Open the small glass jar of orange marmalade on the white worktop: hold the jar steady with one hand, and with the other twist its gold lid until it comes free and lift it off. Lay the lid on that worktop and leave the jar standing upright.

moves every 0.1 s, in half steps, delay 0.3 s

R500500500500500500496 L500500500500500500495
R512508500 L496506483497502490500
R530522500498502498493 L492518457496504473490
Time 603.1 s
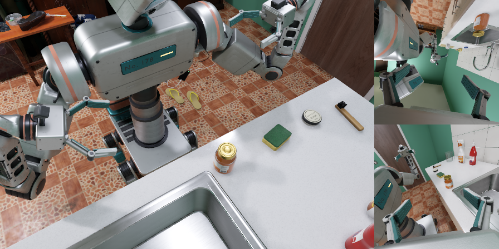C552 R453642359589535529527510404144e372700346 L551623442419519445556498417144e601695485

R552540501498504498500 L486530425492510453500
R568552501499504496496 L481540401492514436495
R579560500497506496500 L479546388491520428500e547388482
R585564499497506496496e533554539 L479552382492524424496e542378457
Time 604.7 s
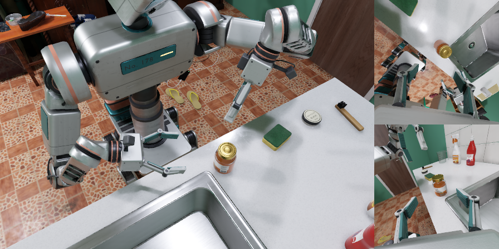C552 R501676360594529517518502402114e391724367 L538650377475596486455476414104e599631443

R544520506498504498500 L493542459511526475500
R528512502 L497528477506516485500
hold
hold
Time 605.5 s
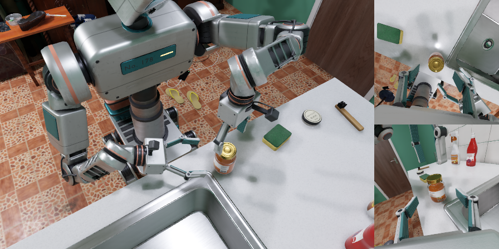C552 R514683360595527514515500401111e398727372 L536661364500600500430500428100e584619429

R522506505 L500514500
R545514508500500500497 L500530500500500500492e507526495
R569520511 L502544502e511536495
R585526513500500500492 L502552502500500500496e513544496
R589526514 L502552502e512536500
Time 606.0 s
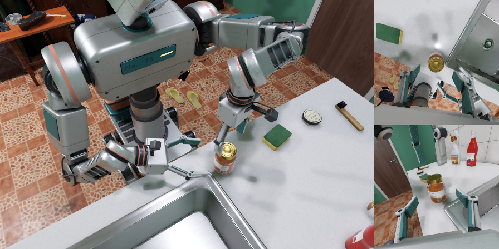C552 R517684361595527514515500401111e400728372 L536663364500600500430500428092e585620428

R587526516500502500496 L500548502500500500497e510534499
R573522512 L500540500
R559518510 L502532500
R538510505500500500500 L500520500
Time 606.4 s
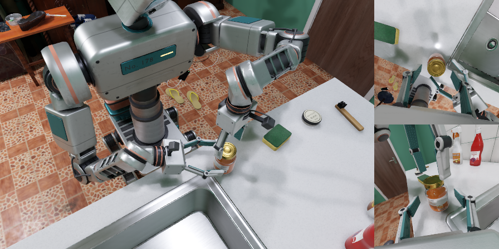C552 R531688363595527514515500401099e411728374 L536671364500600500430500428085e587627428

R520506503 L500512500
R508502501
hold
hold
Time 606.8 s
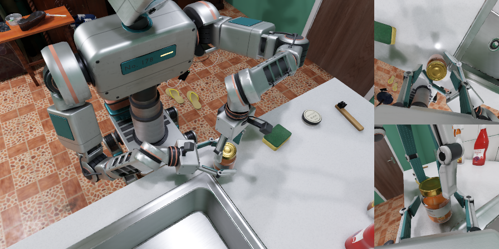C552 R539690364595527514514500401099e416728376 L536676364500600500430500428085e587630428

R500500500500500500460 L500500500500500500460
R500500500500500500460 L500500500500500500460
R500500500500500500460 L500500500500500500460
R500500500500500500460 L500500500500500500460
R500500500500500500460 L500500500500500500460
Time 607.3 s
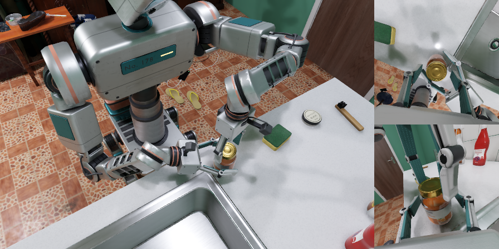C552 R539690364595527514514500401099e416728376 L536676364500600500430500428085e587630428

R500500500500500500490 L500500500500500500490
R500500500500500500490e503502504 L500500500500500500490
R500500500500500500490e503502504 L500500500500500500490
Re503502504
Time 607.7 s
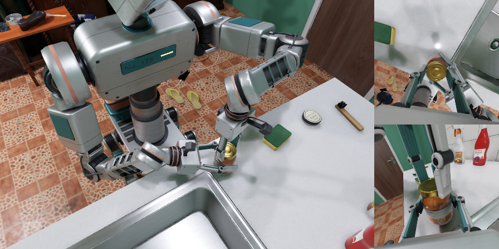C552 R539690364595527514515500401069e416728376 L536676364500600500430500428059e587630428

hold
hold
hold
hold
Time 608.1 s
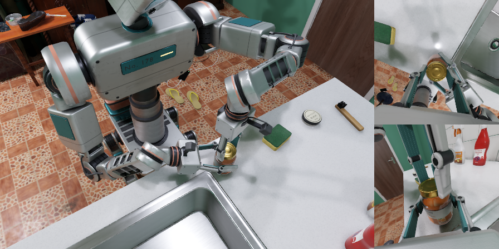C552 R539691364595527514515500401069e417728376 L536676364500600500430500428059e587630428

L500500502500474500500
L500500500500444500500
L500500500500408500500e499522494
L500500500500382502500
L500500500500370502500
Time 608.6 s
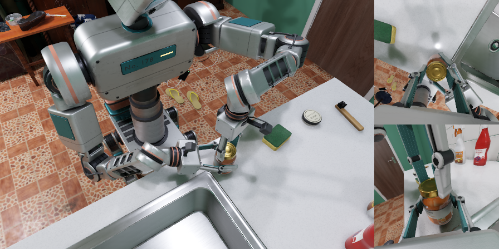C552 R539691365595527516516500401069e417728376 L536676364500600500438500422059e588630428

L500500500500366502500
L500500500500366500500
L500500500500366500500e500508498
L500500500500366500500e502498502
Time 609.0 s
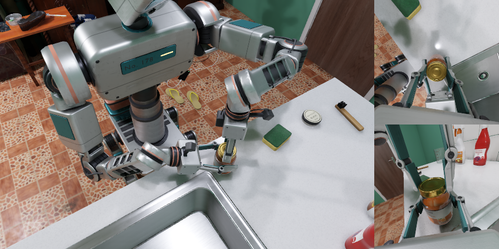C552 R539691364595527514515500401069e417728377 L536676364500600500502500400059e587635426

L500500500500366500500
L500500500500364500500e502500502
L500500500498364500500e500498500
L500500500498366500500e502498502
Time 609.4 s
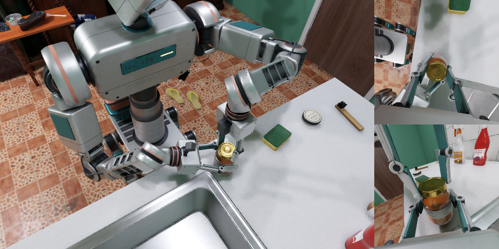C552 R539691364595527514515500401069e417728376 L536676364500600501571500430059e587636426

L500500498500366500500e502498502
L500500498500366500500e500498500
L500500498500366500500
L500500498498366500500e500500500
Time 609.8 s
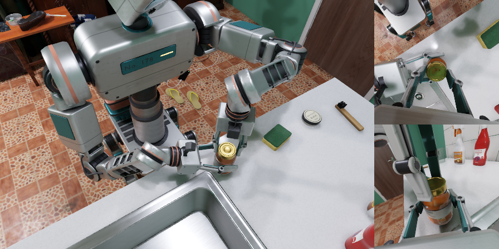C552 R539691364595527514515500401069e417728377 L536676364500600500600500500059e587635426

L500500498498364500500e502498502
L500500500500364500500
L502500500500364500500e502498502
L502500500500366500500
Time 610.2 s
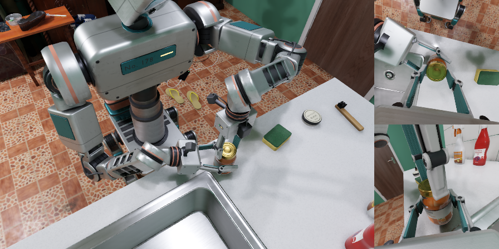C552 R539691364595527514515500401069e417728376 L536675364500600500572500569059e587635426

L502500500500366500500e500498500
L502500500500366500500e500498500
L500500500500366500500e500496500
L500500500500366500500e500496500
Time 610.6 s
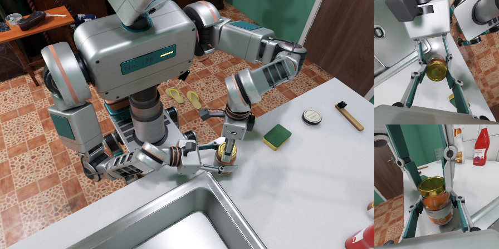C552 R539690364595527514515500401069e417728376 L536675364500600500503500600059e587636426

L500500500500370500500
L502498500500392500500
L502494500500416500500
L500482500500438500500
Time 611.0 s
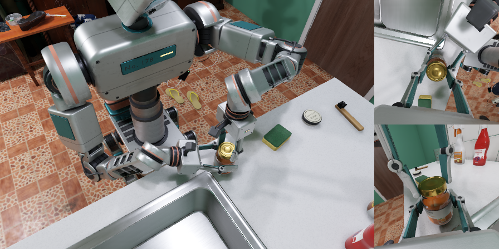C552 R539690364595527514515500401069e417728376 L536675364500600500433500574059e587636426

L500472502500450500500
L500470500500466500500
L500476502500480500500
L500484500
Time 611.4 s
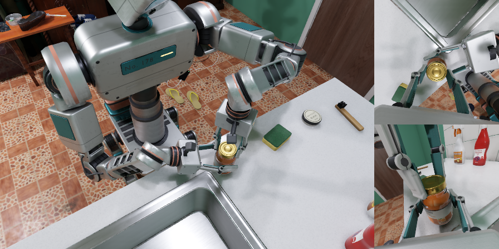C552 R539691364595527514515500401069e417728376 L536673364500600500408500540059e587636425

L500492500
hold
hold
L517500522
